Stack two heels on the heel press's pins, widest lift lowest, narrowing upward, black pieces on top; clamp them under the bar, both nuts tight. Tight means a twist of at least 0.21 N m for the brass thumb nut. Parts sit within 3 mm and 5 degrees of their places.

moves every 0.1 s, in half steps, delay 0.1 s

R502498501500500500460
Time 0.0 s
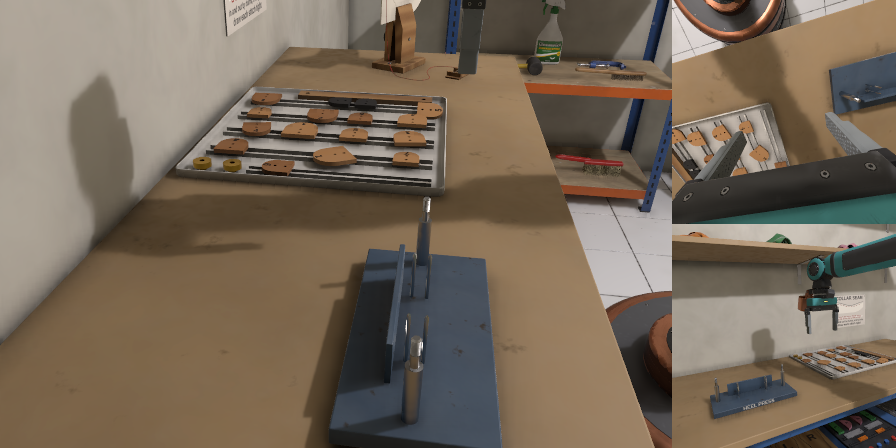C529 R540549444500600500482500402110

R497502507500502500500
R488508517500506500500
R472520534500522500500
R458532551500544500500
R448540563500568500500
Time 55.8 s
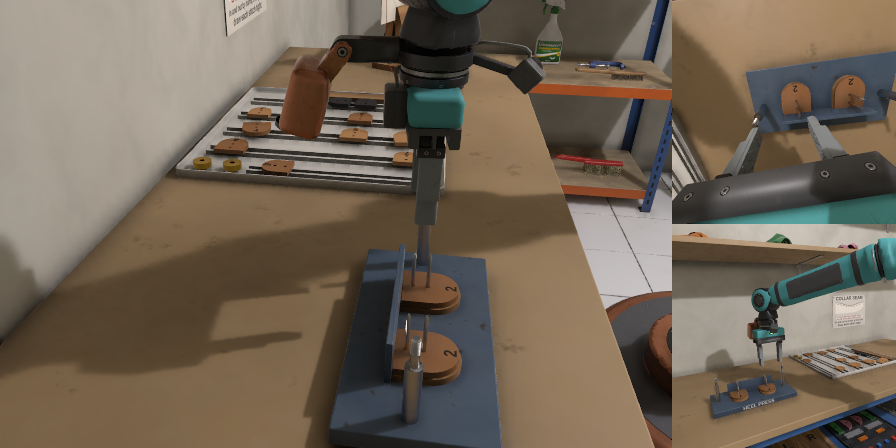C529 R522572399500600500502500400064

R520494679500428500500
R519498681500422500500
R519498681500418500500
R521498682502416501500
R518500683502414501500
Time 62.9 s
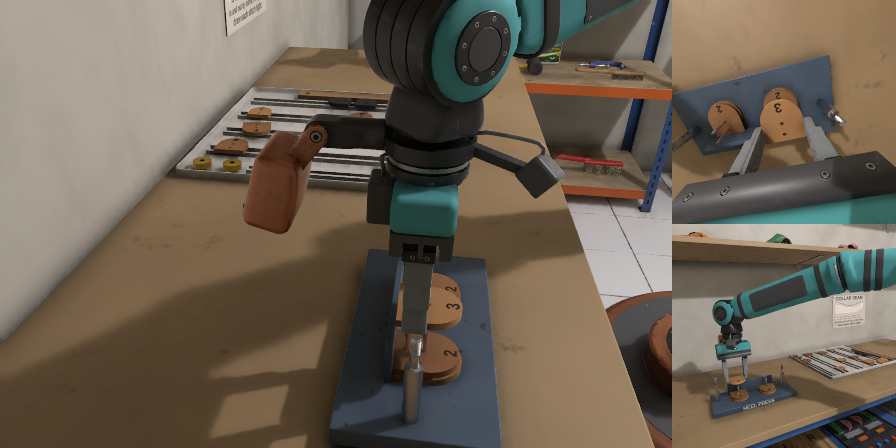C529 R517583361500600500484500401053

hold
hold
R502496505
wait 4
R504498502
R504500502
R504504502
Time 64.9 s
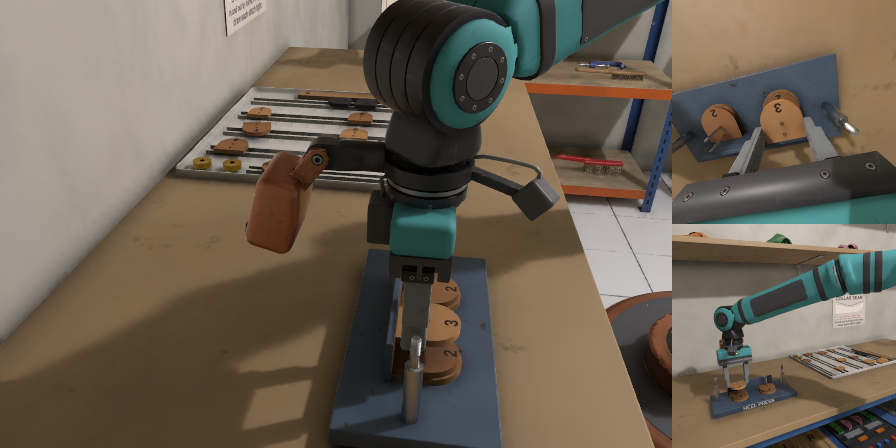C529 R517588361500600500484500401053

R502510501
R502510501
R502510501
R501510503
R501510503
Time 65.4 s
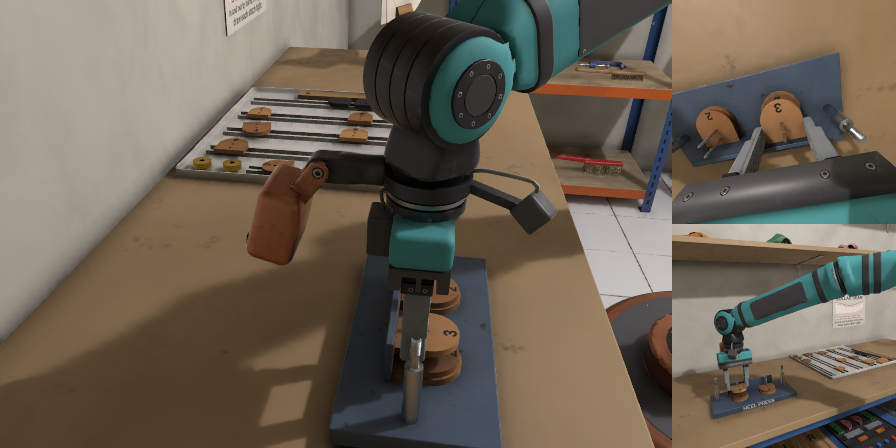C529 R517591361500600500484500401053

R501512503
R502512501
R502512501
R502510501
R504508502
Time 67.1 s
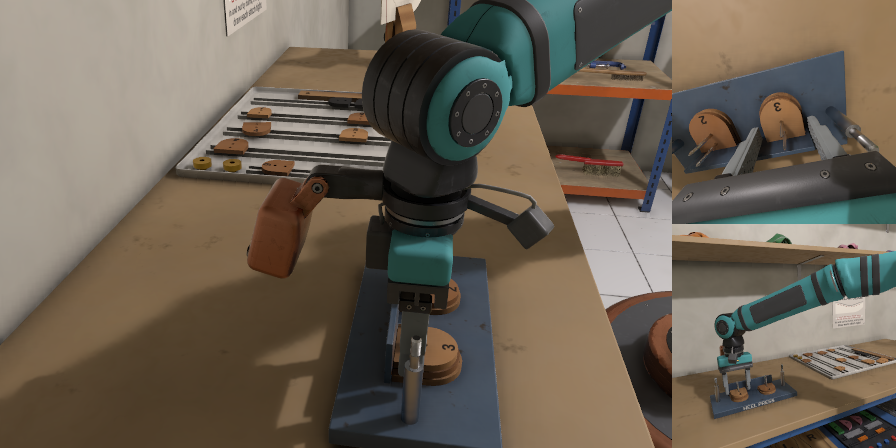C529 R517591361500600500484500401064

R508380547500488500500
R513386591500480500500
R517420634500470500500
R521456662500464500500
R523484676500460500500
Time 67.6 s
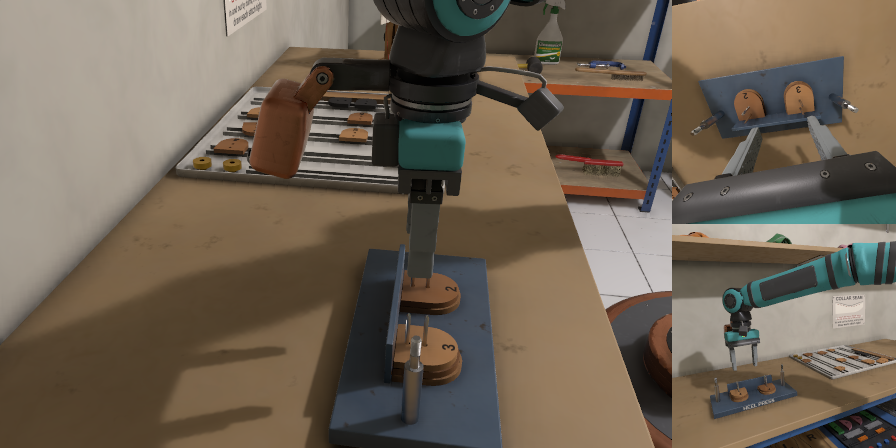C529 R519571376500600500496500400064

R522496682500456500500
R523498685500452500500
R523498685500450500500
R523498685502446501500
R522496684502446501500
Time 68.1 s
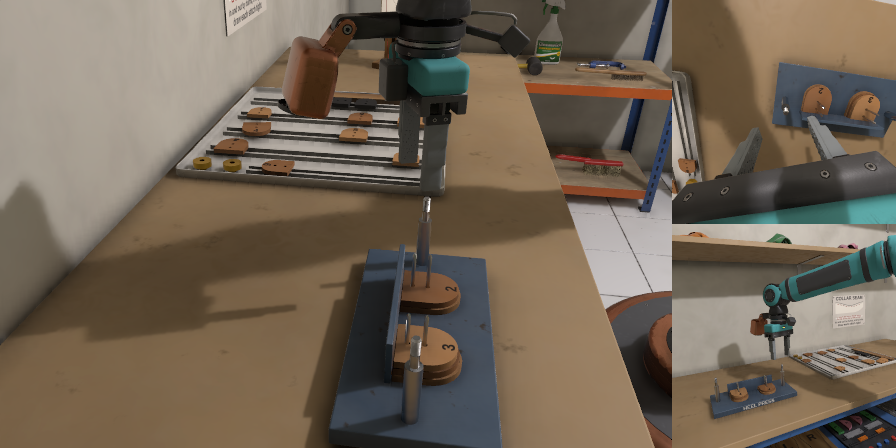C529 R523571412500600499528499404064

R522498684502444501500
R522498684502444501500
R523498685502442501500
R523498685502442501500
R523498685502442501500
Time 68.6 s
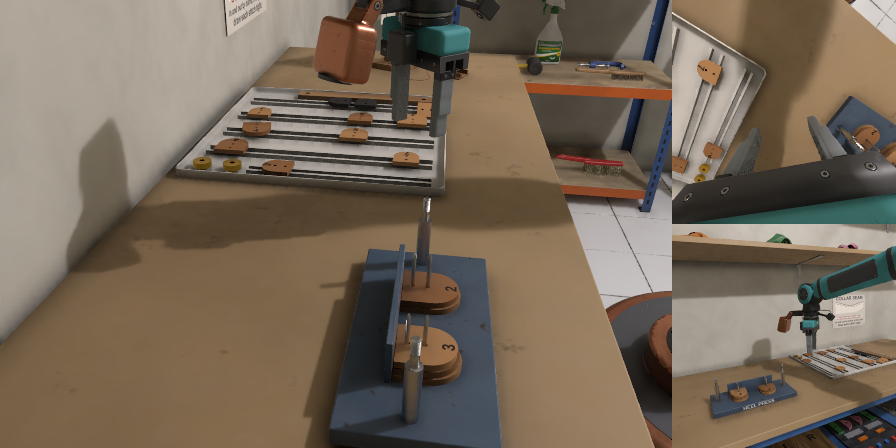C529 R527571450500600499563499423064

R522500684503444499500
R522504684503446499500
R522508684503448499500
R522516684502450501500
R522524682502454501500
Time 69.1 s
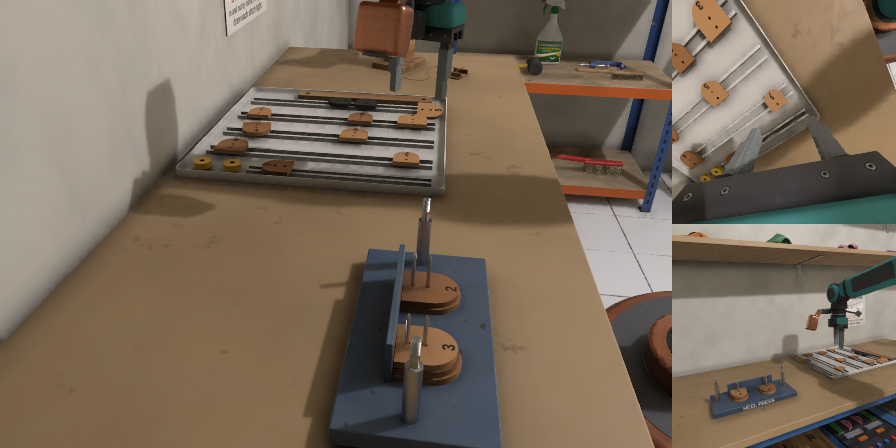C529 R531571487500600499588499453064

R521538680502458501500
R521552671503462499500
R518572648503468499500
R514586618503474499500
R508584576503482499500
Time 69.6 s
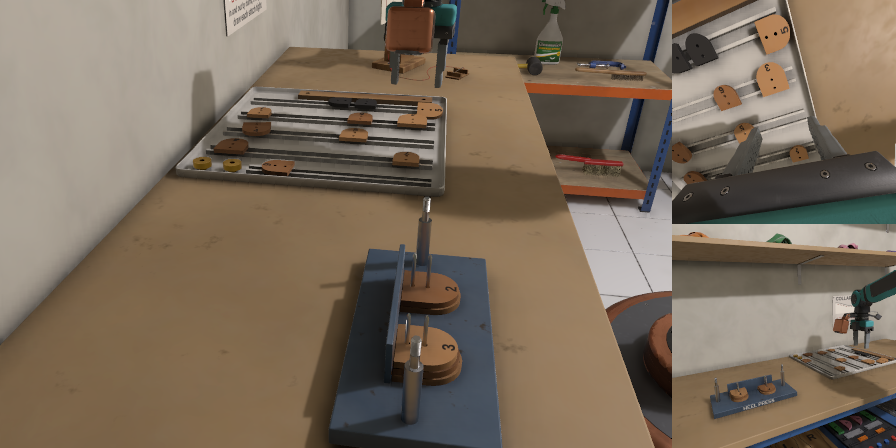C529 R535581521500600499598500479064

R506570542
R502542516
hold
hold
hold
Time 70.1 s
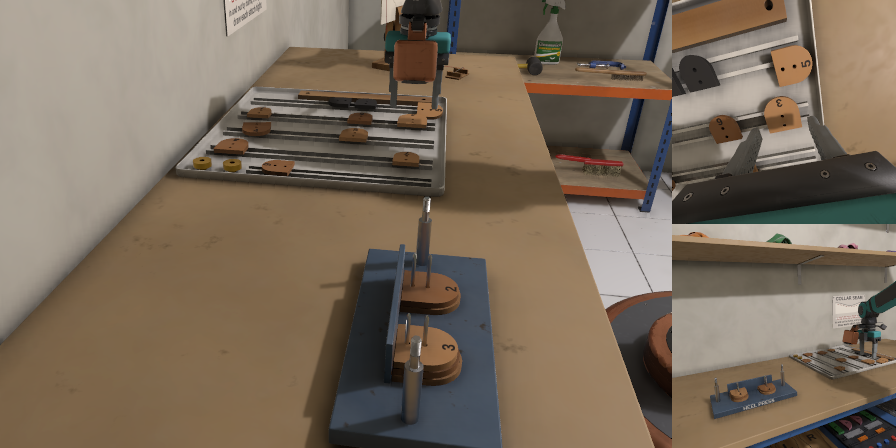C529 R535593528500600500599500485064

hold
hold
hold
R502498496
R501498494
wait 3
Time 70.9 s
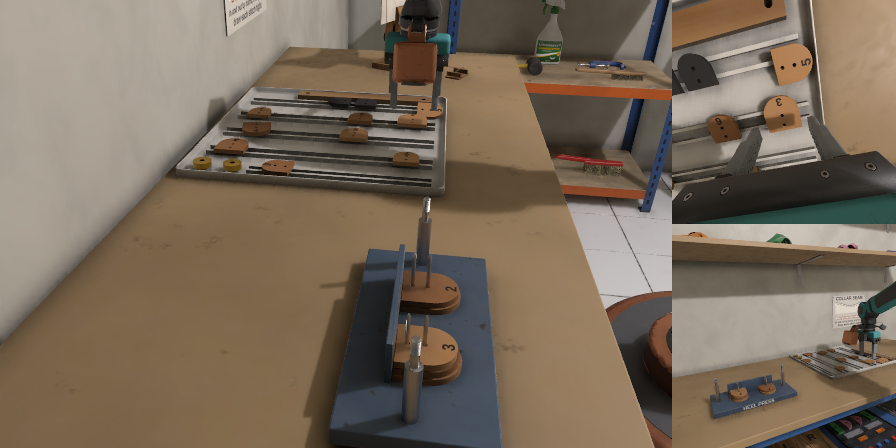C529 R535593528500600500599500485064

hold
R501512498
R500524500
R500536500500502500500
R500534500
R503526499
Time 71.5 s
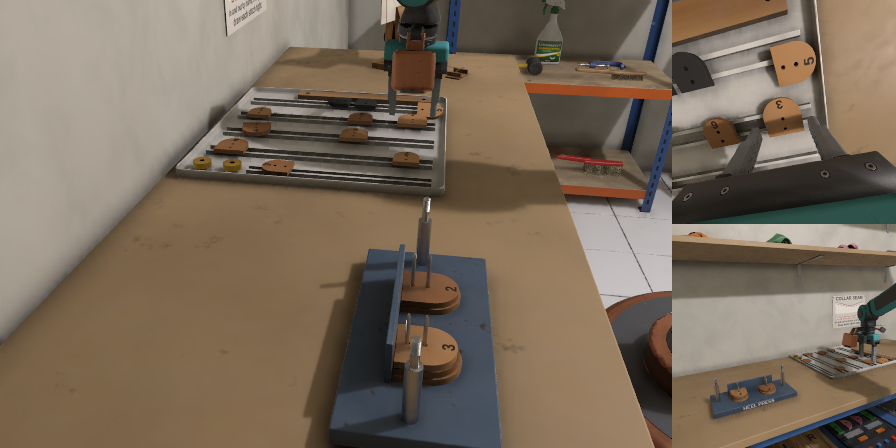C529 R535597528500600500599500484064

R503518499
R501508498
R501502498
hold
hold
R501498498500500500484
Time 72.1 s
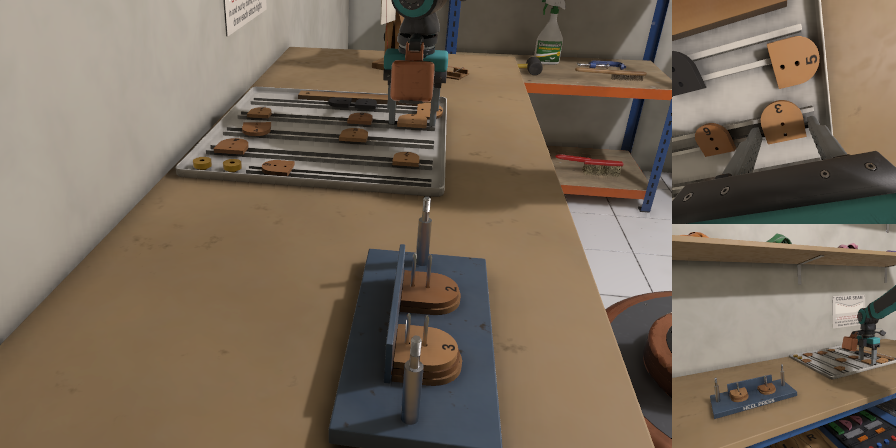C529 R535600528500600500599500484064

hold
hold
R503498499502500501491
R503494499
R503480499
R502460496
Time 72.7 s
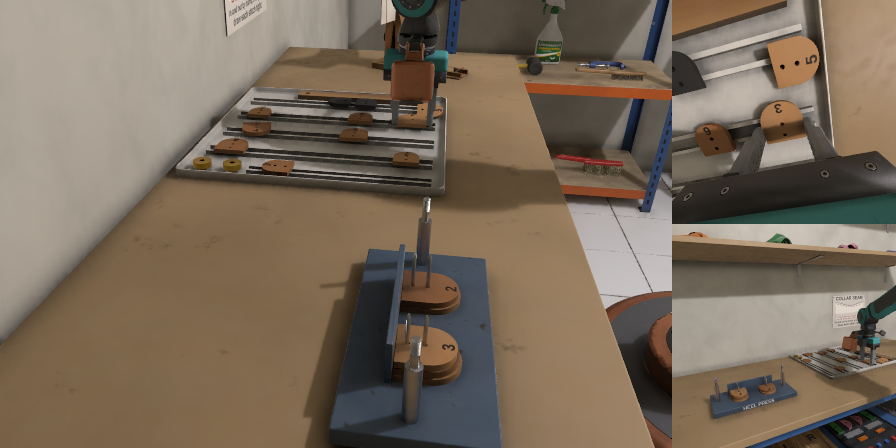C529 R535600528500600500599500484053

R500428485499506502500
R498400464499514502500
R494388425500526500500
R490390389500536500500
R487410356500544500500
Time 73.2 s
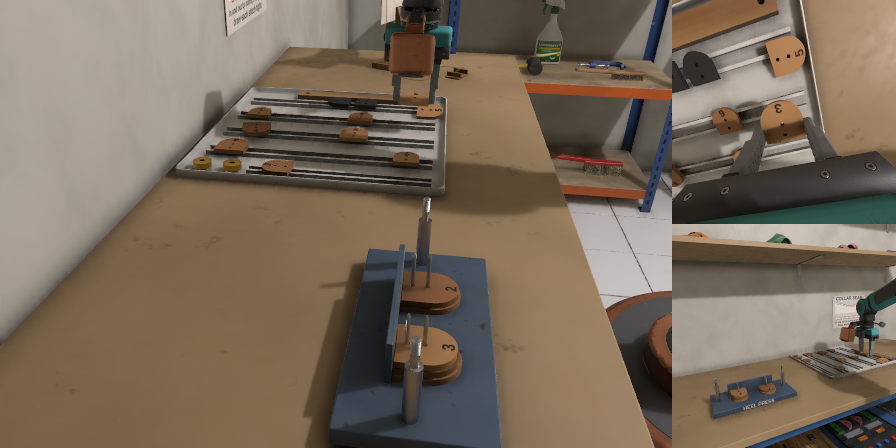C529 R535584521500600500597500475053

R487428337498548499500
R484450327498554499500
R485466321497558501500
R484478318497562501500
R484486318499564502500
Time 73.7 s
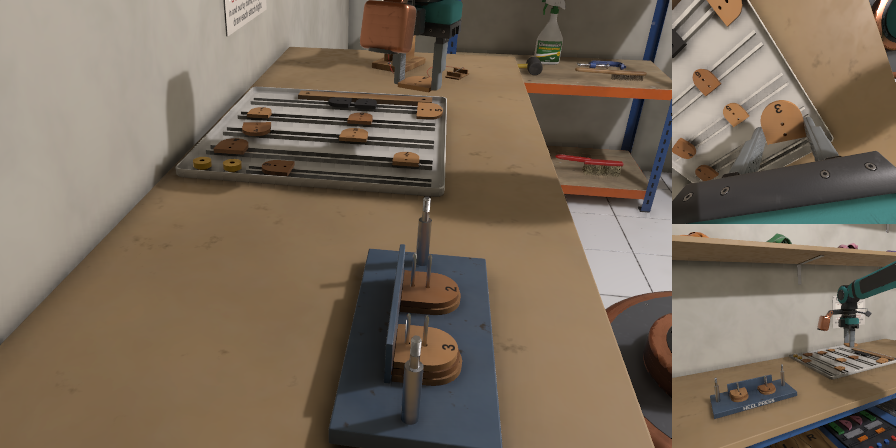C529 R531572488500600501581500442053

R484490318499566502500
R482496317499568502500
R482498317497568501500
R482500317497566501500
R484500318497564501500
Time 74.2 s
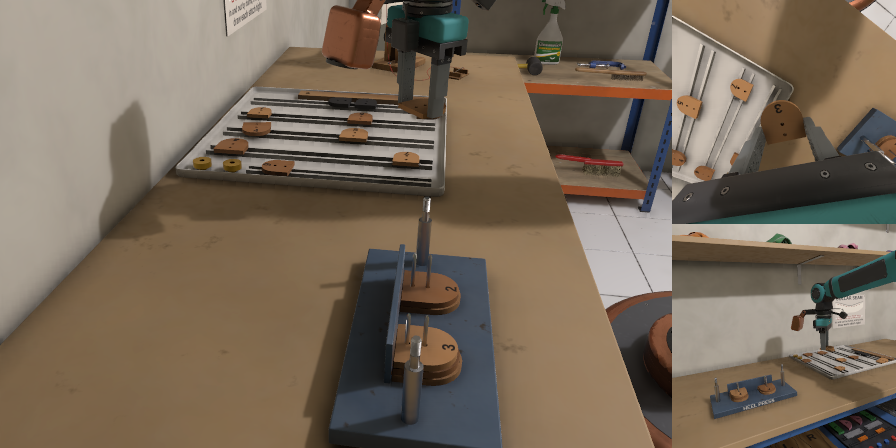C529 R528570451500600501546501411053

R485500316497562501500
R485498316497560501500
R484500318498556499500
R484502318498550499500
R484508323498544499500
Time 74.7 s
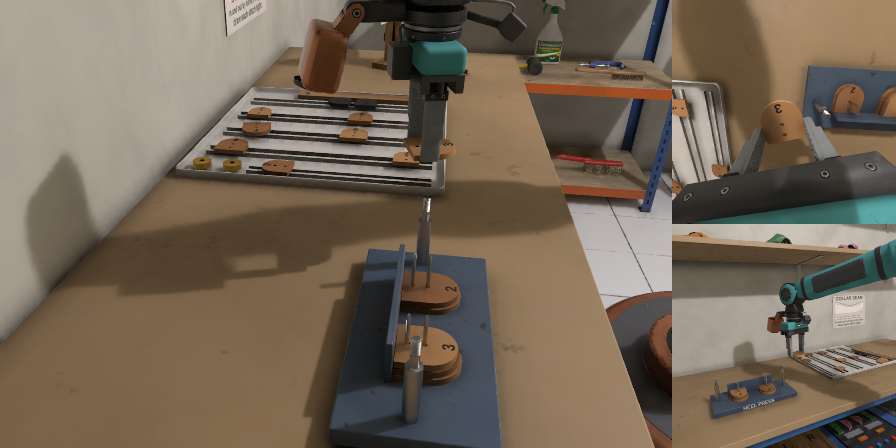C529 R524570414500600501506501400053

R487532346497536501500
R490556380497526501500
R494568425498516499500
R495562461
R500540485
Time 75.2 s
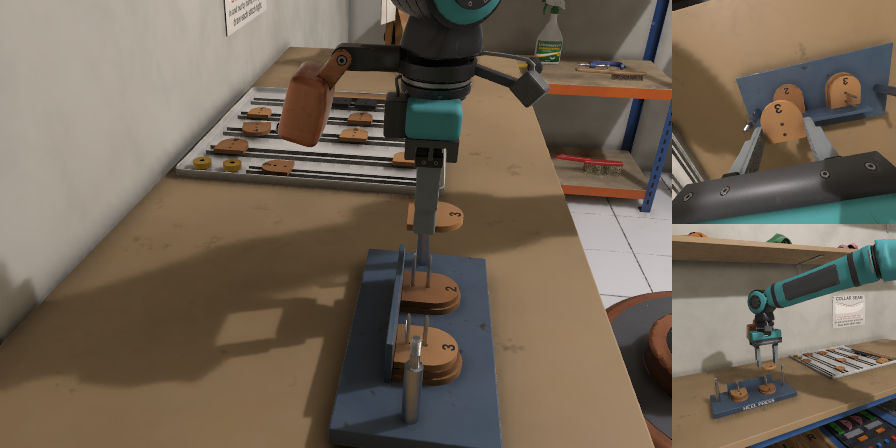C529 R522579388500600500485500401053

R502520496
R502506501499500502500
hold
hold
hold
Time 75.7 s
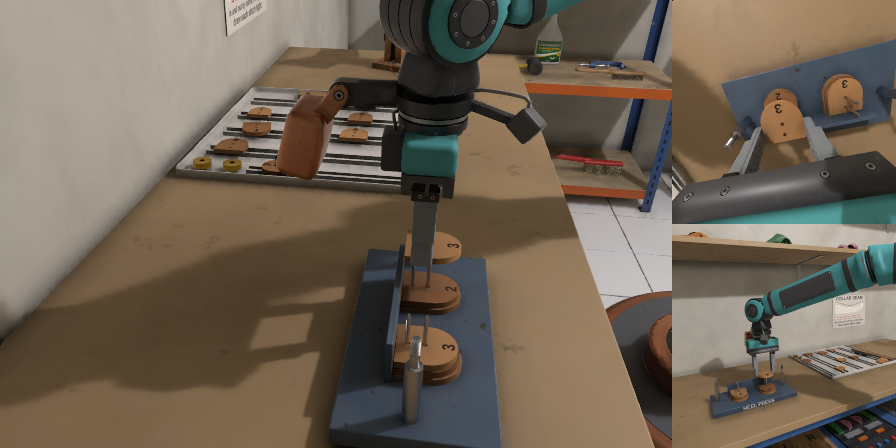C529 R521583387500600500484500401053

hold
hold
R503496503
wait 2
R503498503
R501502503
R501504503
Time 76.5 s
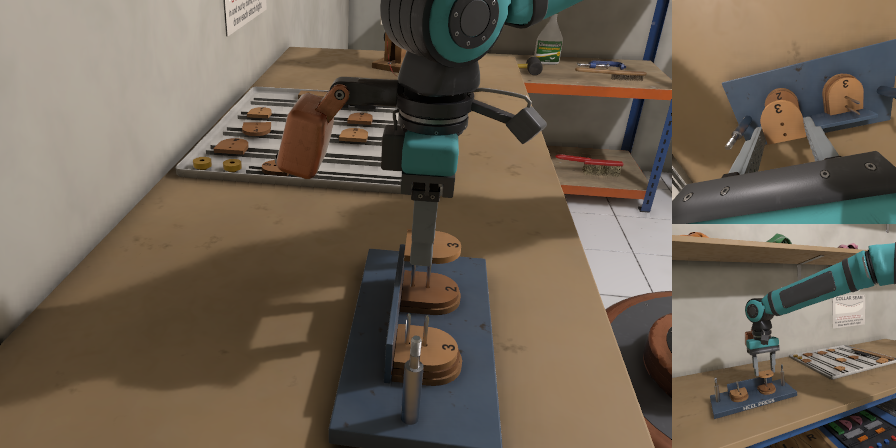C529 R522583387500600500484500401053

R501508503
R504510502
R504510502
R504510502
R501510503
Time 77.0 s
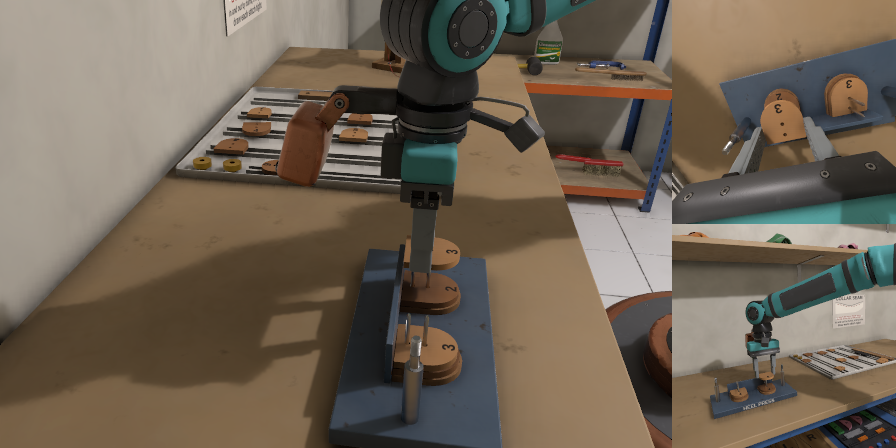C529 R522585387500600500484500401053

R501512503
R501512503
R501510503
R504510502
R504510502
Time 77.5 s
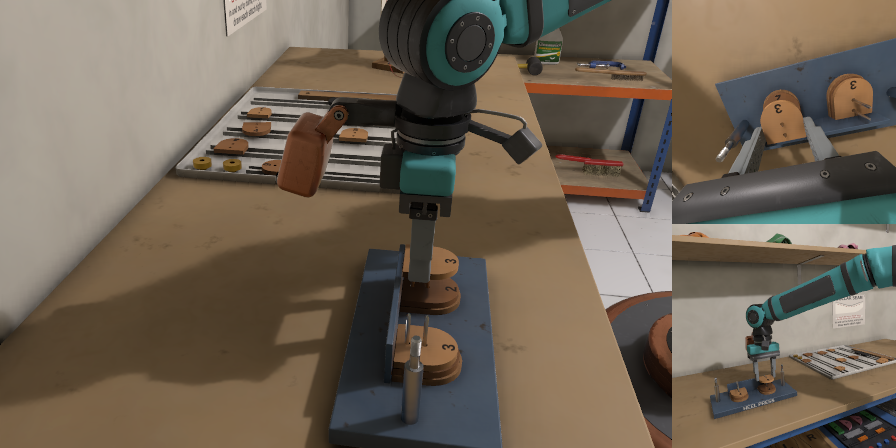C529 R521588387500600500484500401053

R504512502
R501512503
R501512503
R501510503
R503510503
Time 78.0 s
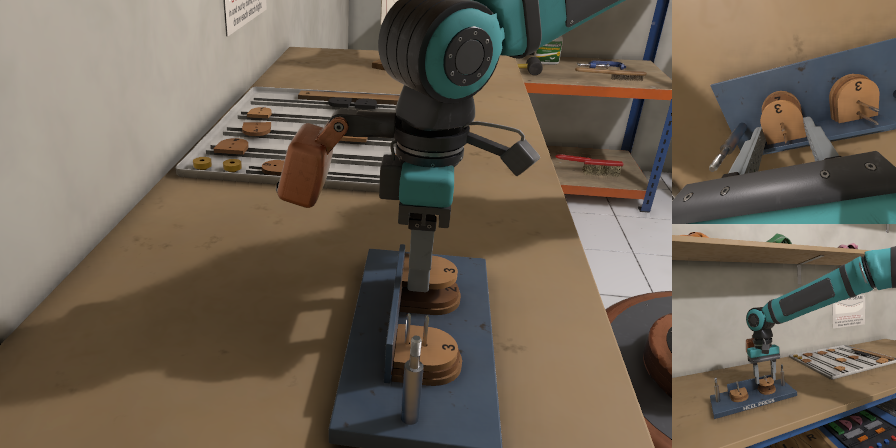C529 R521591387500600500484500401053

R504510502
R503510503
R501510503
R501512503
hold
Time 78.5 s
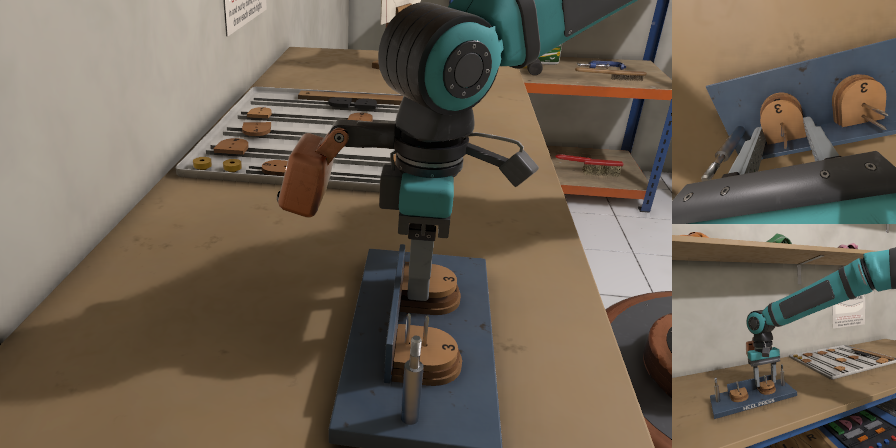C529 R521594387500600500484500401053

hold
R504500502
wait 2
R503500503500500500510
R503500503500500500508
hold
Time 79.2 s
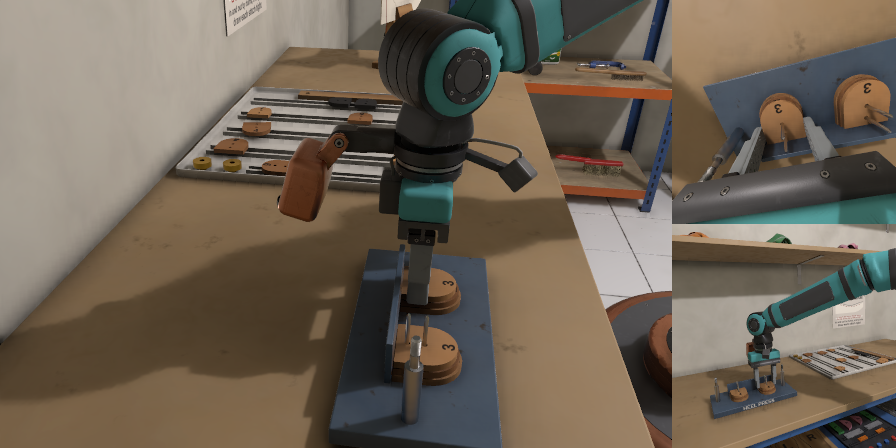C529 R522595387500600500484500401063

R502496501
R502488501
R502472501
R502446501
R501414503500498500500
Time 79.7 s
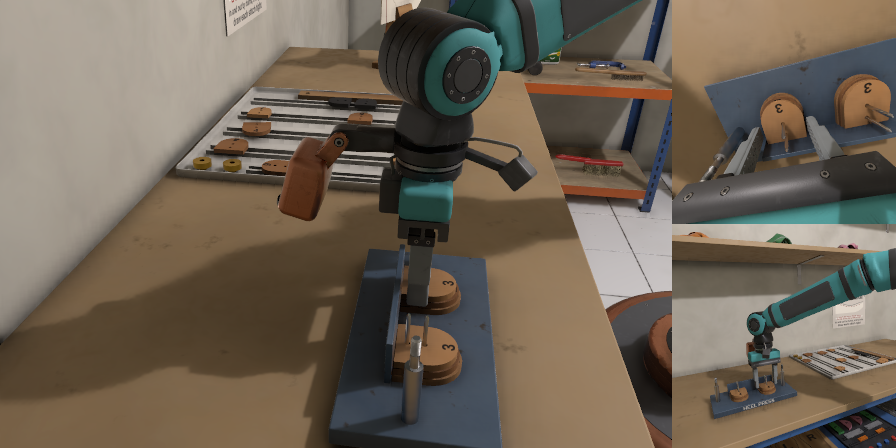C529 R522593387500600500484500401061

R491390516500492500500
R476380544500482500500
R454396580500470500500
R435432613500458500500
R421468636500450500500
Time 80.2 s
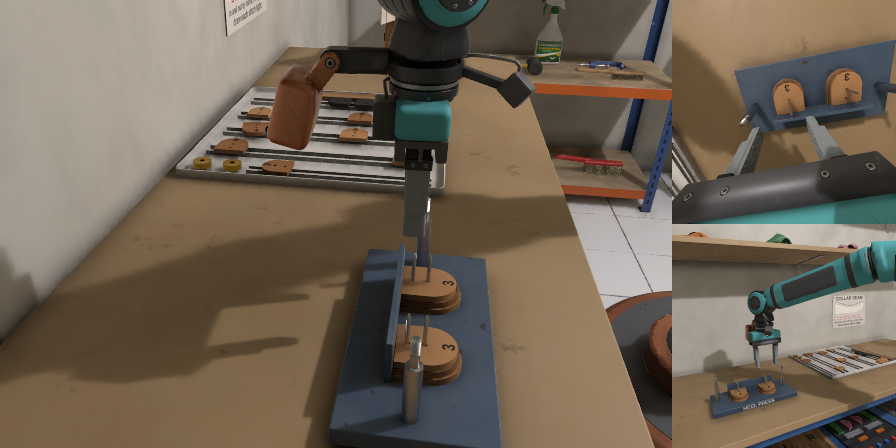C529 R517573395500600500495500400061

R414490646500446500500
R412496649502442501500
R412496651502438501500
R412498651502434501500
R412498651502432501500
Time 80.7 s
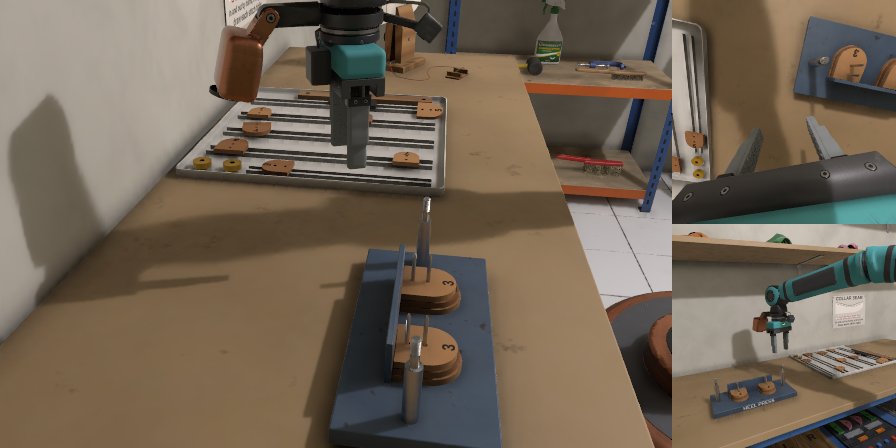C529 R499570424500600500534500406061

R412498649502430501500
R412500649502430501500
R412504649500430500500
R412508649500432500500
R412514649500434500500
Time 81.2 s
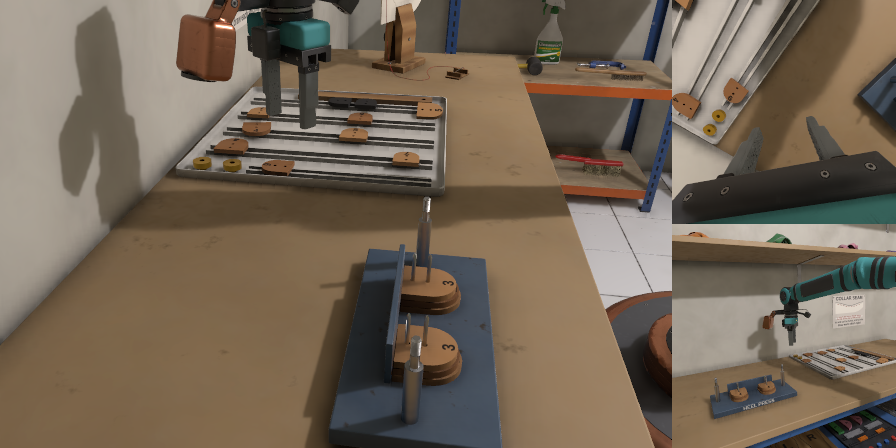C529 R480571454500600500575500433061

R413520648502438501500
R414532646502442501500
R416548640502448501500
R427564625500454500500
R440580601500464500500
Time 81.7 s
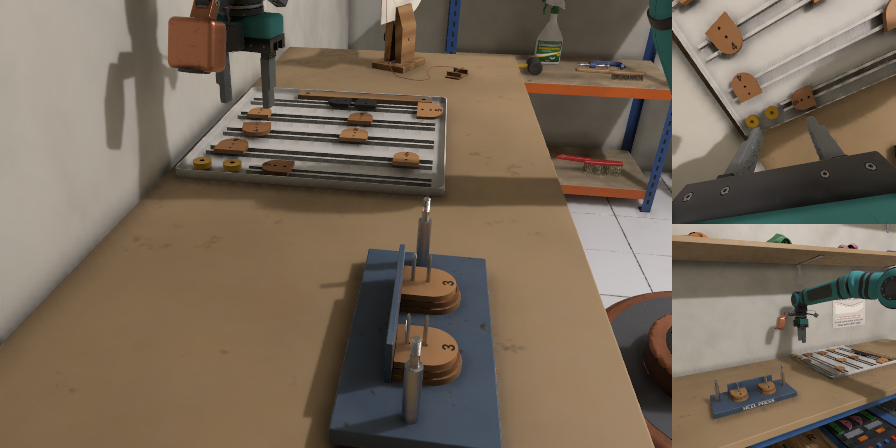C529 R462577483500600500595500470061

R460580570501474503500
R478570540501486503500
R491548520
hold
R500508500
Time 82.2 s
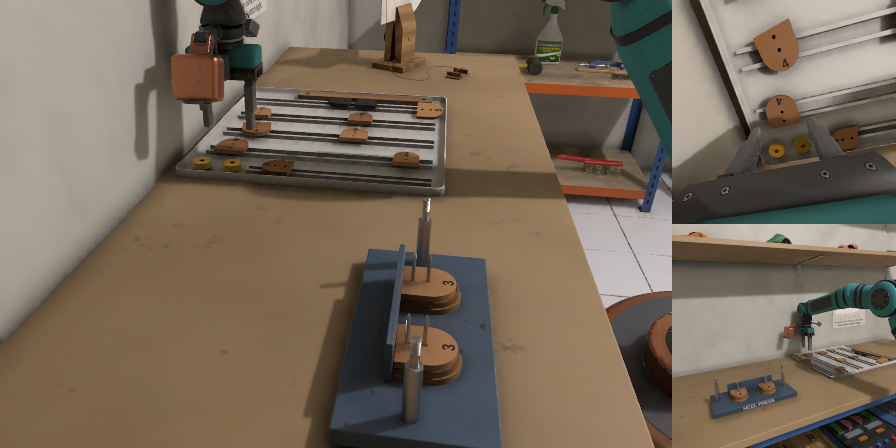C529 R455592495500600500599500484061

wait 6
R503498499
hold
hold
R503512499
R503526499
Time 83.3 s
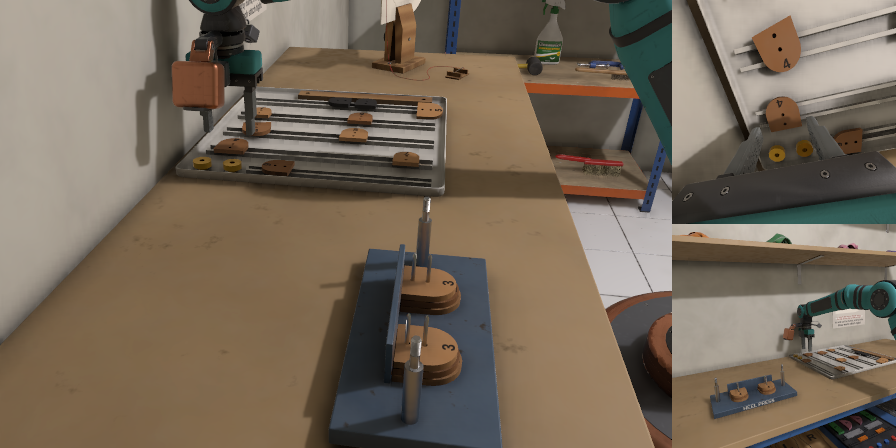C529 R455593495500600500599500484061

R502536501
R502534501
R502526501
R503516499
hold
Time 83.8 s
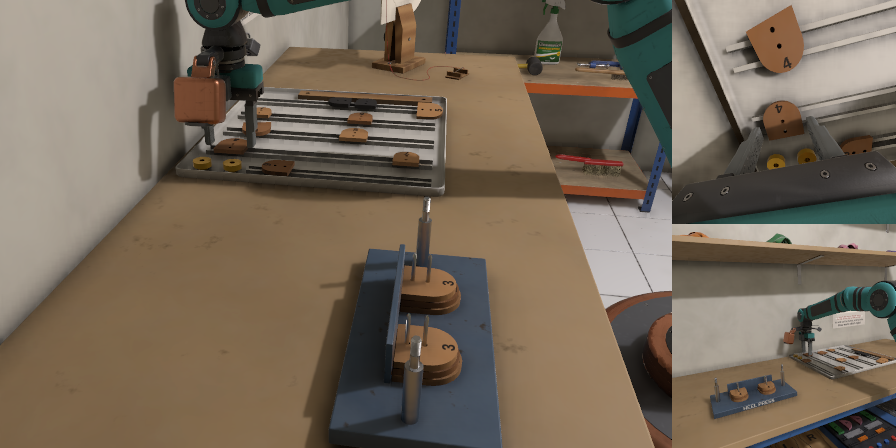C529 R455599495500600500599500484061

hold
R502498501
R502498501
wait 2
R502498501500500500484
hold
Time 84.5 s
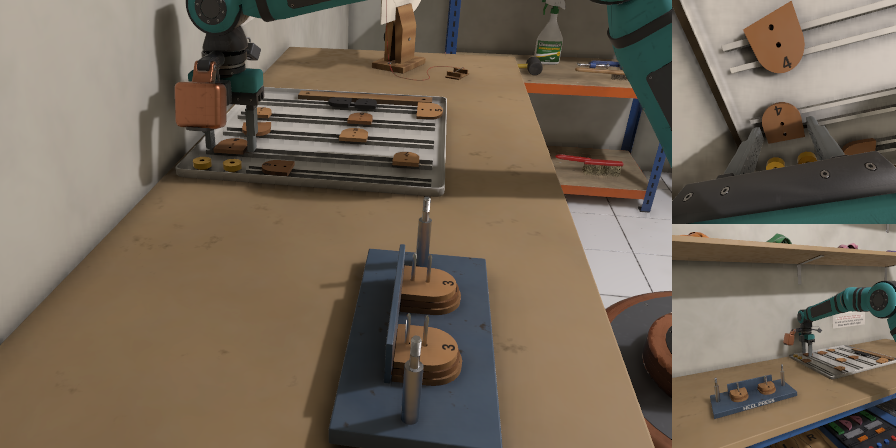C529 R455600495500600500599500484051

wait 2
R501490498500500500492
R503474499
R505448493500504500500
R510416482500508500500
R520396459500516500500
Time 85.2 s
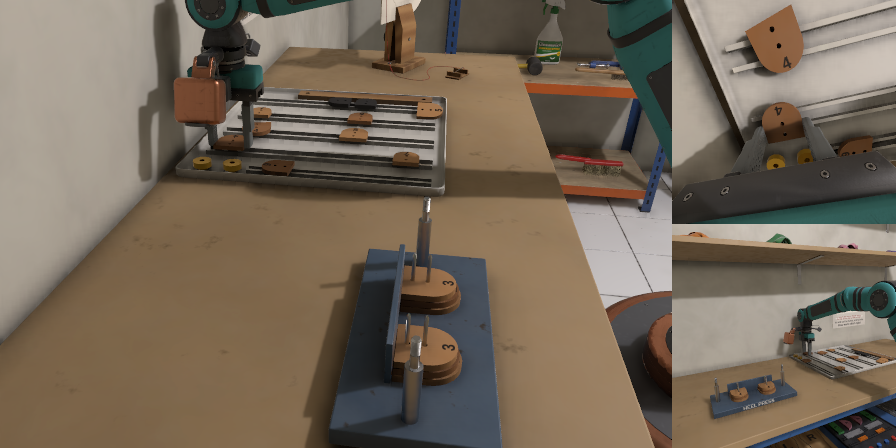C529 R456596495500600500599500483050

R535388426500526500500
R551398394500534500500
R562416370500542500500
R568436355500546500500
R571454348500550500500
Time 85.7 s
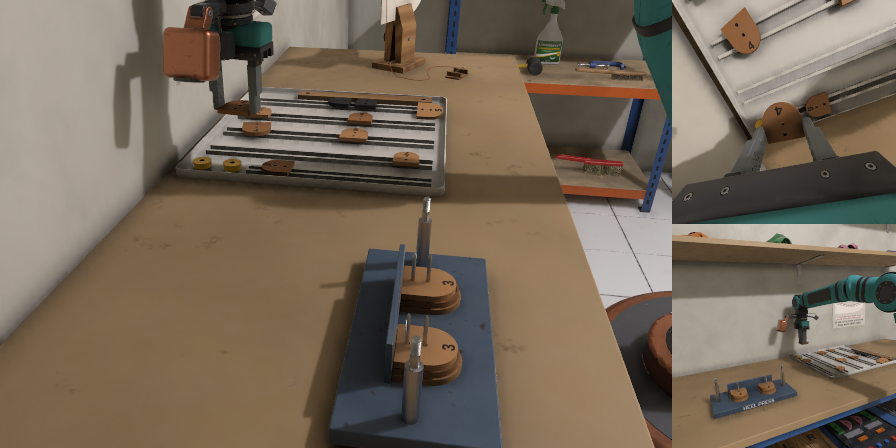C529 R464576477500600500593500463050

R573470344498554499500
R575478345498556499500
R575484345498560499500
R576490343500560500500
R574494342500562500500
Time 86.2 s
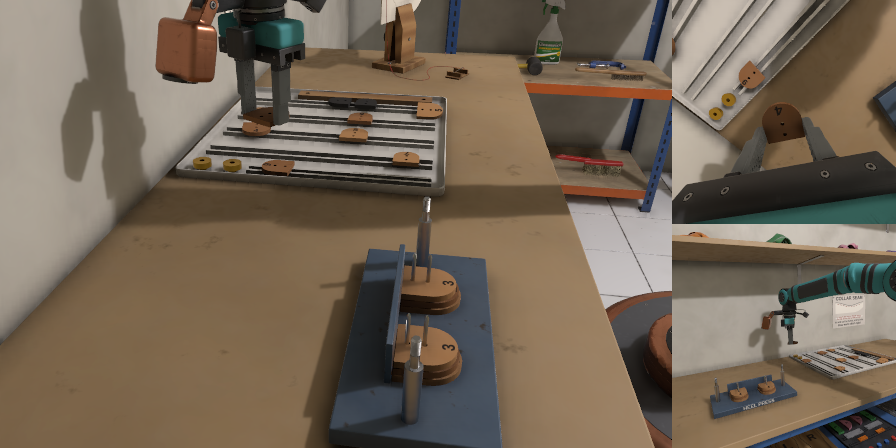C529 R478571445500600500572500430050

R574496342499562502500
R573496344497562501500
R576496343497560501500
R576496343498558499500
R576498343498556499500
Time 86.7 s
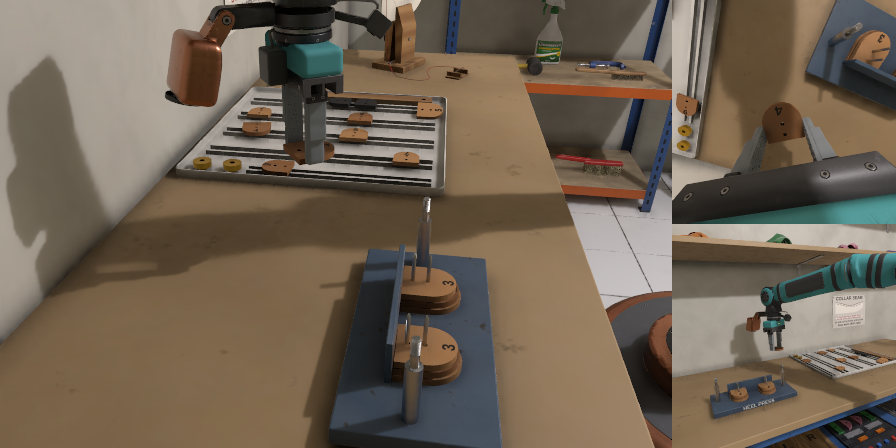C529 R493571413500600500535501406050

R575496345498554499500
R575496345498550499500
R575500345500546500500
R573502344500542500500
R566518359500536500500
